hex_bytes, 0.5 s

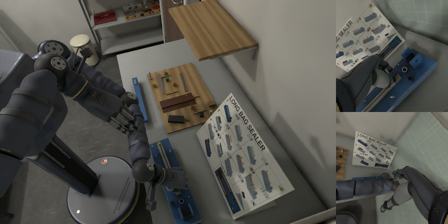R -189 494 346, 0 100 0, 95 0 -30, 96, tips 15 -12 123, 21 106 124, 4 106 125, -13 107 122, -28 104 102. L -26 826 231, -1 100 -1, -100 -1 -9, 0, tips 15 -39 123, 17 -55 124, 6 -44 68, -10 -41 61, -22 -41 54. Camera 931, -6 80 60, 100 8 0

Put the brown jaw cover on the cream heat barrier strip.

8087F97FF8008007FD0008008008008008008008008008008008008008008008007F68057C58008007FDF337FB7F17FE7FD80F80580180081E8018048177FE7FF813
